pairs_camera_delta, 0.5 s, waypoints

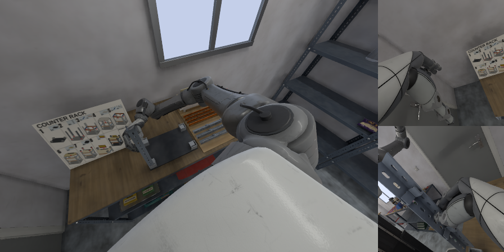R -231 102 575, 47 84 -27, -86 37 -35, 0, tips 17 43 134, 25 57 135, 6 57 135, -12 56 131. L -650 101 117, 0 60 80, 67 60 -45, 104, tips 9 10 133, 25 -112 135, 7 -113 135, -11 -113 131. Base. Head -42 53. Camera 1590, 0 -60 -80

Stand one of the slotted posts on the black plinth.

R: position x=+1 y=+6 z=+11 rotation rx=+2.2 ry=+0.5 rz=-0.4 thumb thumb_x=-1 thumb_y=+19 thumb_z=-7 index index_x=-2 index_y=-10 index_z=-4 middle middle_x=+0 middle_y=-2 middle_z=-1 ring ring_x=+0 ring_y=-3 ring_z=-1 | L: position x=+0 y=+0 z=+0 | base forward=+0 left=+0 turn_left=+0.0
